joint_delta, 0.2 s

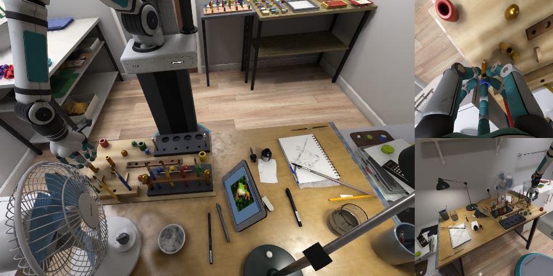R joints 28 40 104 1 35 -34, 526 -241 89, 0 1 -100, 100 10 0, 27, tips 0 -22 146, 20 -7 146, 12 17 146, -12 17 146, -20 -6 146. Torso joints 698. Base. Camera 964 244 668, -65 -2 -76, 6 100 -7

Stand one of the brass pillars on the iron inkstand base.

R500515497500487500500t500500500i500500500m500501500r500500500l500500500 B500500500
